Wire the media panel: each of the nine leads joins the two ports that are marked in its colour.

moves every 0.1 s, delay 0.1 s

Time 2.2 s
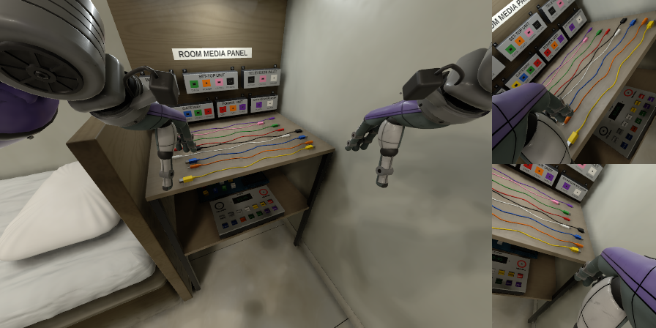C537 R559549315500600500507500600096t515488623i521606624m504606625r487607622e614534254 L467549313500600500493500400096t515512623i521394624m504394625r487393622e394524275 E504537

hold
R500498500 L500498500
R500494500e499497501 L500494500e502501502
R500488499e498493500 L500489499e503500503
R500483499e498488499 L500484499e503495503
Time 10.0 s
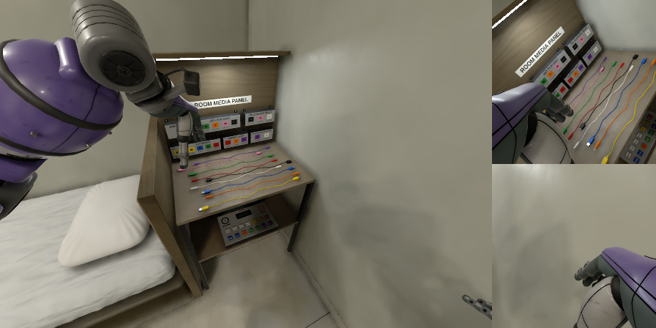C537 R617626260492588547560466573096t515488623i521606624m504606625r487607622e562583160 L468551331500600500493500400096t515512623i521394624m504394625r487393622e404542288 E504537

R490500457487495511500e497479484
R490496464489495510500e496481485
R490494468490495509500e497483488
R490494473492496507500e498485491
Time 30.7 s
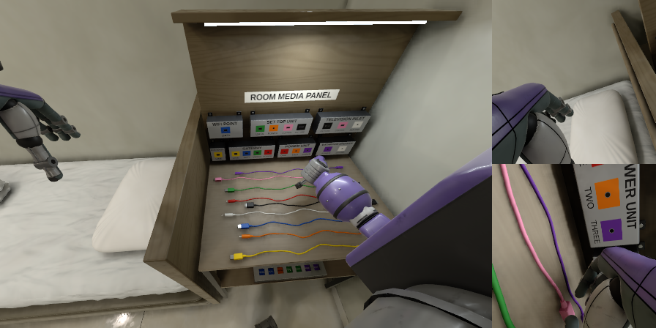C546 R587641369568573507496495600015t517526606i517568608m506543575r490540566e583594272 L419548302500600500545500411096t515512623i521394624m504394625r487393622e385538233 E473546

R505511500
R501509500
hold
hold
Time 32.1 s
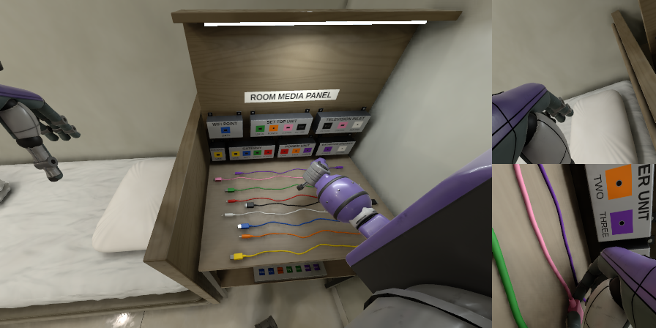C546 R589644369568573507496494600005t517531606i518560608m506543575r490540566e582595272 L419548302500600500545500411096t515512623i521394624m504394625r487393622e385538233 E473546

Rt502507496i502491495
Rt501506498i502492497m500500497r500500497
Rm500500497r500500497
Ri501491496m500500497r500500497
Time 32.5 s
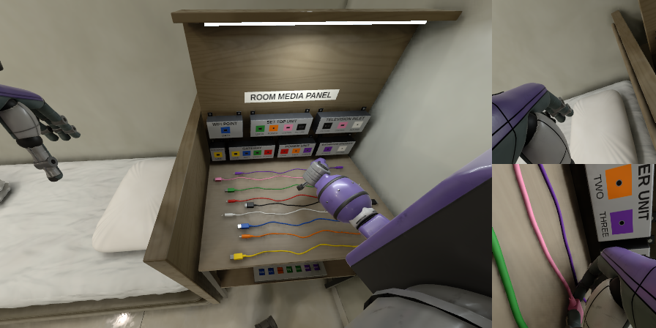C546 R589644369568573507496494600004t518533606i519559608m506543571r490540563e582595273 L419548302500600500545500411096t515512623i521394624m504394625r487393622e385538233 E473546

Rt501508496i501490494m500500497r500500497
Rt501510495i501488493m500500497r500500497
R500496500t502515492i503484490m500500497
R498486500t503521488i505479485m500500497r500501498
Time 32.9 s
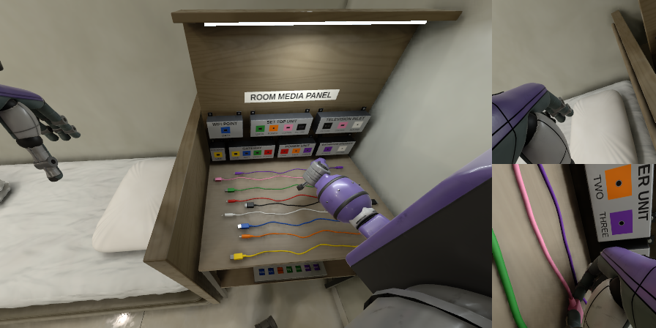C546 R589644369568573507496494600004t517533606i518559608m506544568r490540560e582595272 L419548302500600500545500411096t515512623i521394624m504394625r487393622e385538233 E473546

R493476502499497500500t502521487m500500497r500501498
R485469503498492500500t501517490i504482488m500500497r500501498
R480469504497487499500t500513493i503486491m500501498r500501498
R478473505496484499500
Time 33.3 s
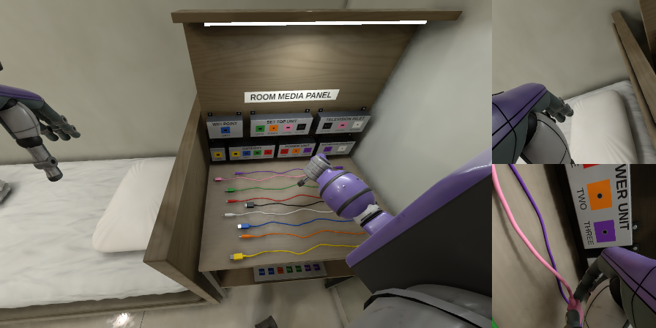C546 R585634370568573511489496599004t518533606i518559608m506544563r490542557e586592273 L419548302500600500545500411096t515512623i521394624m504394625r487393622e385538233 E473546

R477479505495482500500m500501499r499501499
R478483505495481501500t501514492i502484490
R480485506496481501500r500501500
R482487506497481501500i502484490
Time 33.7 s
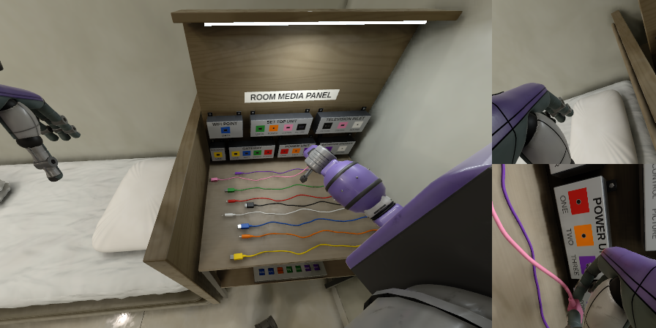C546 R576627372564573521466502594004t517533606i520559609m506545562r490543556e591587275 L419548302500600500545500411096t515512623i521394624m504394625r487393622e385538233 E473546

R483488506497481501500t501512493i500486491
R484489506497481502500
R485489506498481503500t502515491i502483488
R486490505499480503500t502514493i500484490
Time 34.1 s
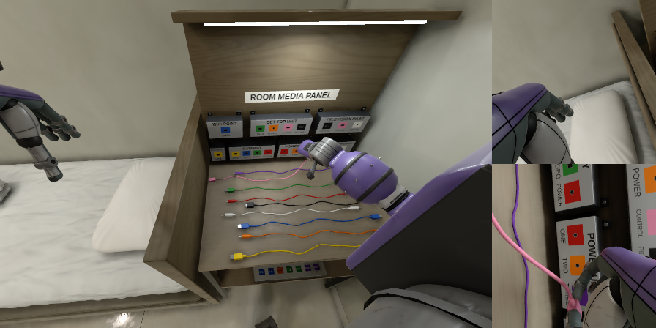C546 R569621375556575535442505582004t517533606i521559609m506545562r490543556e597580277 L419548302500600500545500411096t515512623i521394624m504394625r487393622e385538233 E473546

R486489505499480503500t502517491i501482488
R487489505500481503500t503519488i503479485
R487488505500481503500t503522485i505477482
R487488503501480503500t503525483i506475480
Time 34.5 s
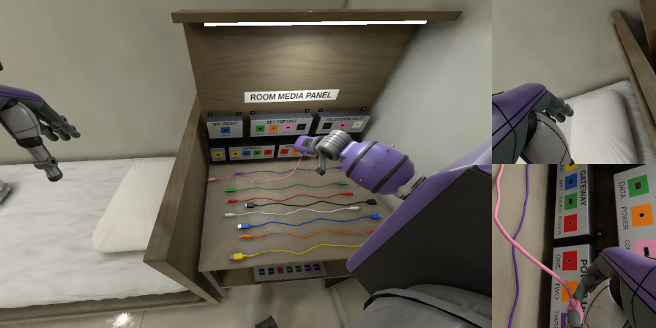C546 R562617378542577548422503563004t518533607i518559609m506545562r490543556e603571280 L419548302500600500545500411096t515512623i521394624m504394625r487393622e385538233 E473546

R487486502502480503500t504527480i507473477
R488486501502481503500
R487484500502481503500t503527480
R487483499503481502500
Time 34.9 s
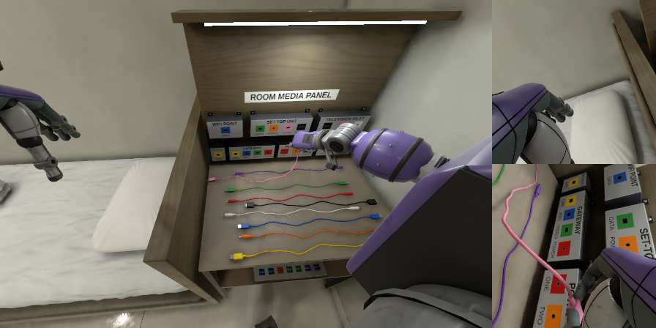C546 R556611379522577560407499536004t520533607i518559609m506545562r490543556e608554285 L419548302500600500545500411096t515512623i521394624m504394625r487393622e385538233 E473546

R486482498503481502500t501524483i506475480
R486480498503482502500t502526480i507473477
R484478500504481502500t501525482i506474479
R482477503504481502500t500521485i505477482m500501499r500501499
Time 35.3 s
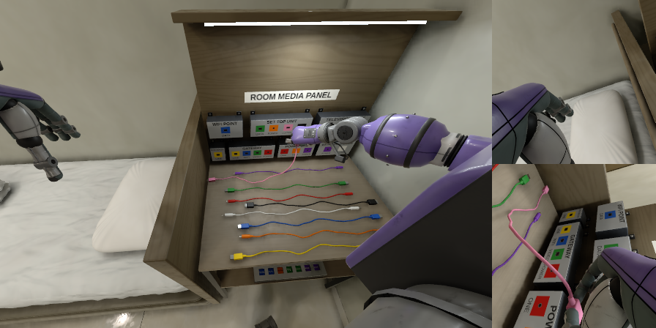C546 R550604379506575566401496513004t520534607i518559609m506545562r490543556e609546287 L419548302500600500545500411096t515512623i521394624m504394625r487393622e385538233 E473546

R484482508503485502500t499517489i504480486m500501498r500501498
R488487512t499516490i504481487m500501499r500501499
R493495511t500519487i504479484
R497498507500500500500t500515490i504482487
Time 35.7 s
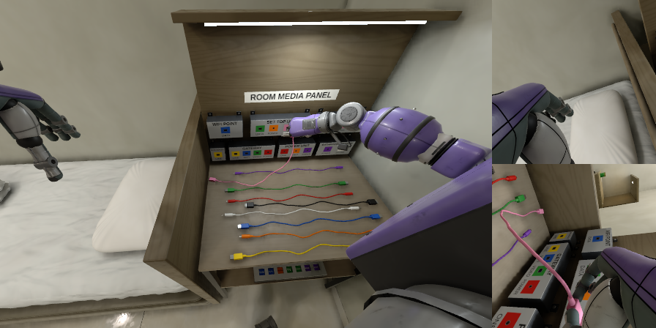C546 R543597382491572569400494493004t519533607i519559609m506546561r490544554e606554288 L419548302500600500545500411096t515512623i521394624m504394625r487393622e385538233 E473546

Rt499512493i503485490
Rm500499501r500499500
R500500499r500499501
hold
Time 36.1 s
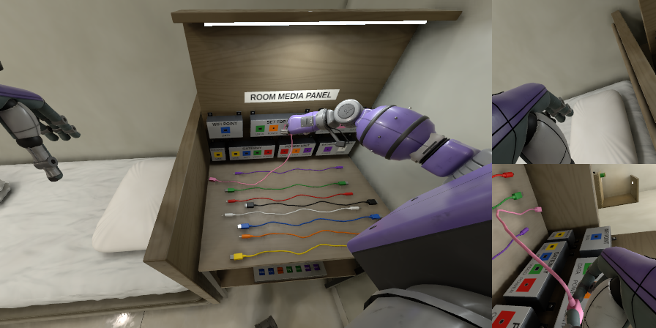C546 R543596384490572569400494493005t518533607i518559609m506546561r490544555e604556290 L419548302500600500545500411096t515512623i521394624m504394625r487393622e385538233 E473546

hold
R500499502497499501500
R499499503495499501500
R499499504495499501500
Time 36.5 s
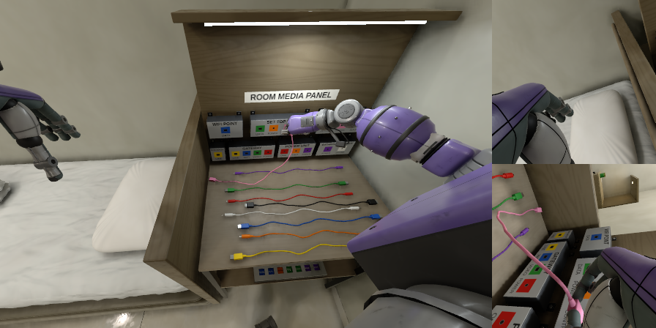C546 R543596384490573568401493493004t517533606i519559609m506545562r490543556e604556290 L419548302500600500545500411096t515512623i521394624m504394625r487393622e385538233 E473546

R499500504
hold
hold
hold
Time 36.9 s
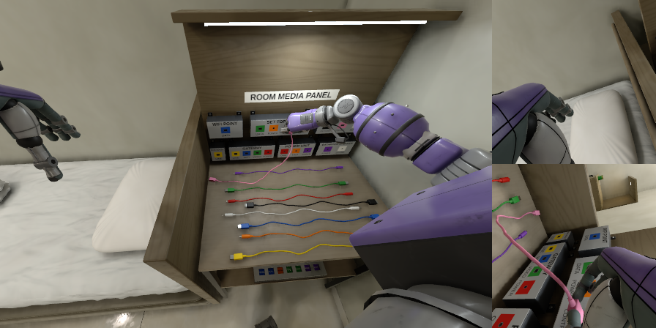C546 R542596385489576565401492492004t517533606i519559609m506545562r490543556e602557292 L419548302500600500545500411096t515512623i521394624m504394625r487393622e385538233 E473546

R501500500500501501500
R501500500500502502500
R501500501
R500500503
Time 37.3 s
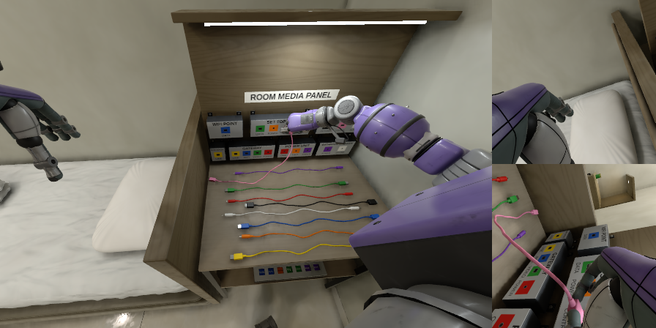C546 R543596385489575565401490494004t517533606i519559609m506545562r490543556e602557292 L419548302500600500545500411096t515512623i521394624m504394625r487393622e385538233 E473546

R500500504
R500500504
Rt501513493i503483489m500500501
R500500502t501516491i504481487
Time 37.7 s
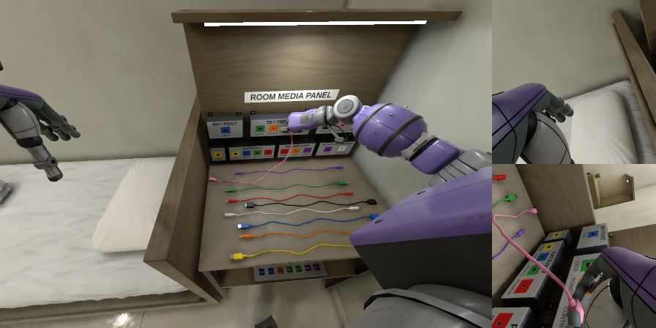C546 R542596386488575565401490494004t517533606i519559609m506545562r490543556e601558292 L419548302500600500545500411096t515512623i521394624m504394625r487393622e385538233 E473546

Rt501519489i504479484
Rt502522486i505477481
Rt503525484i506475479
Rt503527481i506473476
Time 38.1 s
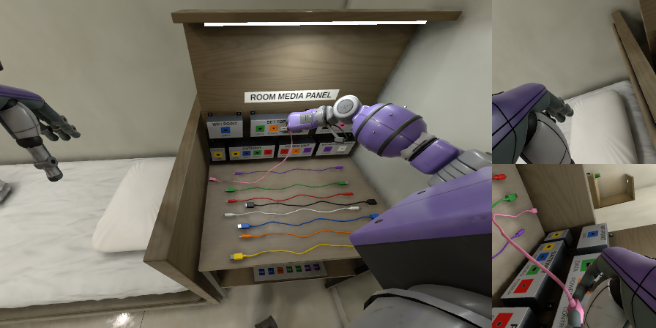C546 R542596386489575565401490494004t517533606i519559609m506545563r490543556e601558292 L419548302500600500545500411096t515512623i521394624m504394625r487393622e385538233 E473546

hold
hold
hold
R501500502
R501500503
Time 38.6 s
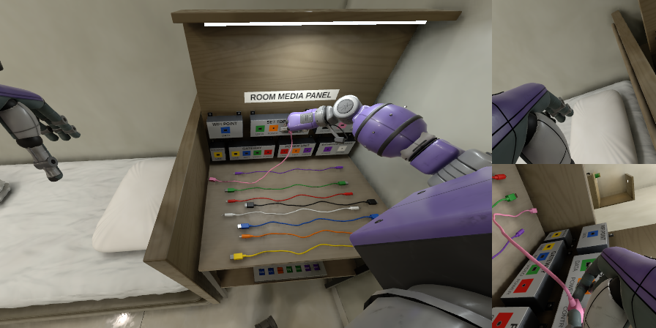C546 R542596386489575565401490494004t517534606i519560609m506545563r490543556e601558292 L419548302500600500545500411096t515512623i521394624m504394625r487393622e385538233 E473546

R501500504
R501500505
R501500506
R501500507
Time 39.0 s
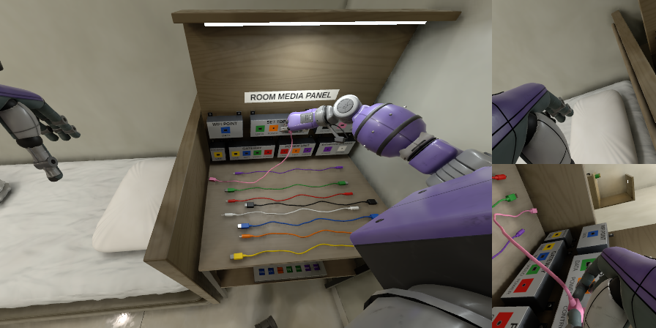C546 R543596387488575565401490493004t517534606i519560609m506545563r490543556e601559293 L419548302500600500545500411096t515512623i521394624m504394625r487393622e385538233 E473546

hold
R501501507
hold
Rt503525483
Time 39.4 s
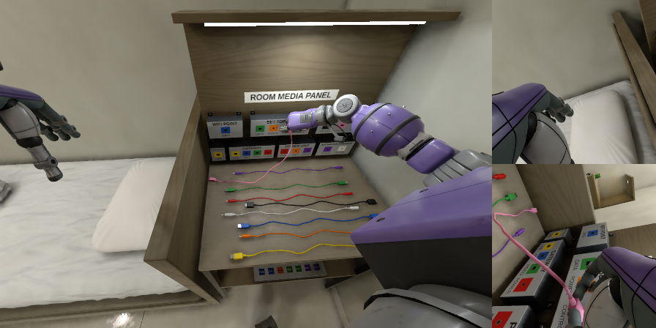C546 R542596388488576564401490493004t517534606i519560608m506545563r490543556e600559294 L419548302500600500545500411096t515512623i521394624m504394625r487393622e385538233 E473546

hold
hold
hold
R502500506
R502500507
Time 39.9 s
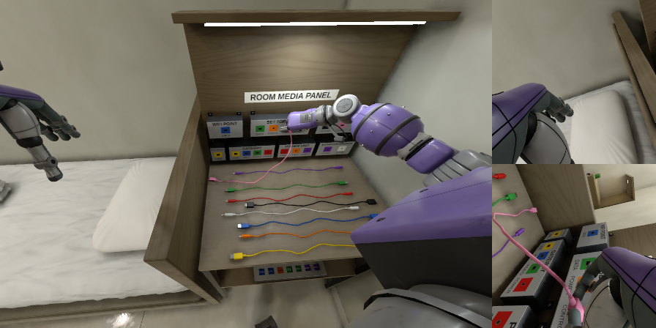C546 R542596388488575565401490493004t517534606i519560608m506545563r490543556e600559294 L419548302500600500545500411096t515512623i521394624m504394625r487393622e385538233 E473546

R502500508
hold
R502500508
hold
Rt504526481i506472479
hold
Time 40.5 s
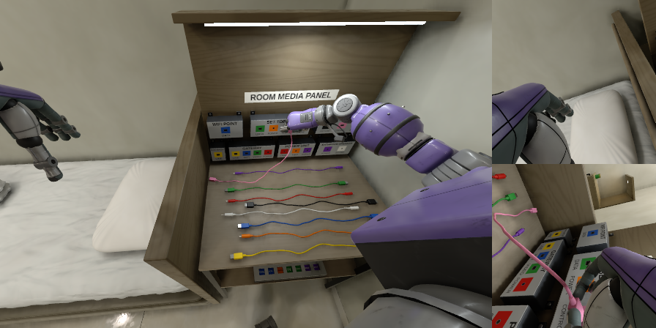C546 R543596388488576564401490493004t518534606i519561608m506545563r490543556e600559294 L419548302500600500545500411096t515512623i521394624m504394625r487393622e385538233 E473546

Rt503521487i504477485
R501501502t500507497i502491496
R501501497t499499500i501500499
R501500496t499498500i501501499
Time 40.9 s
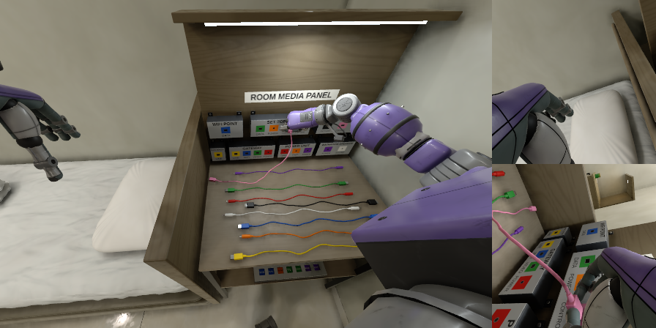C546 R543596388489575565401490494004t518534606i519561609m506545563r490543556e600559293 L419548302500600500545500411096t515512623i521394624m504394625r487393622e385538233 E473546

R500500497t500497500i500502499
Rt500497500i500502500
Rt500497500i499503500
Ri499502500m500499503r500499502
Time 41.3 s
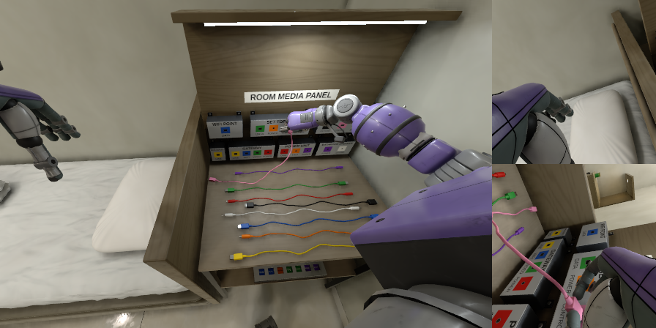C546 R543596387489575565401490494008t518531606i519563608m506545563r490543556e601559293 L419548302500600500545500411096t515512623i521394624m504394625r487393622e385538233 E473546

Rm500499507r500498506
Ri499500500m500498507r500498508
Rm500499507r500498506
R500501499m500500505r500499504
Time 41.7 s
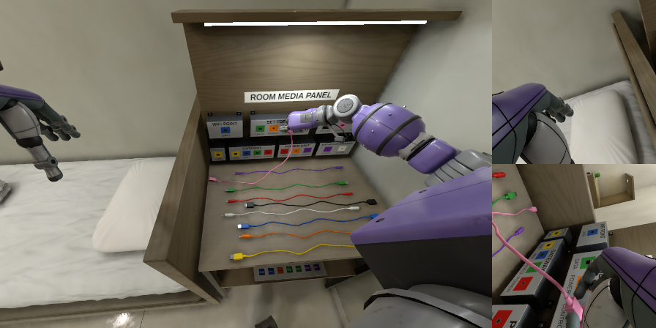C546 R543596387489575565401490494010t518529606i518565608m506543570r490541562e601559293 L419548302500600500545500411096t515512623i521394624m504394625r487393622e385538233 E473546

R501502494r500500503
R502503489r500500502
R502502489
R501502492m500500501e506492497
